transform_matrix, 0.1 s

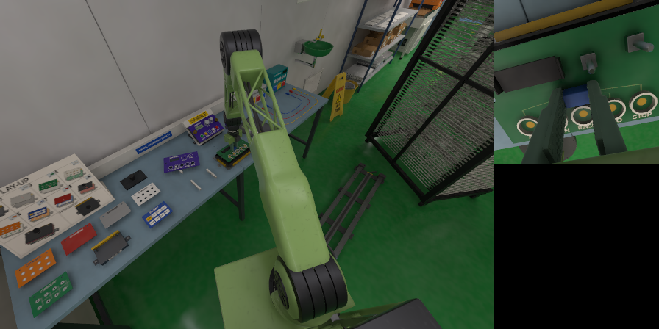R 902 -21 55, 1 0 -100, 49 -87 0, 25. Base. Camera 14 171 934, 63 -20 -75, -30 -95 0
matrix: 0.872 0.489 0.005 0.902 0.489 -0.872 0.005 -0.021 0.007 -0.002 -1.000 0.055; gripper: 0.025
base: 0.000 0.000 0.000

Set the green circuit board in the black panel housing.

matrix: 0.872 0.489 0.014 0.902 0.489 -0.872 0.002 -0.020 0.013 0.005 -1.000 0.050; gripper: 0.017
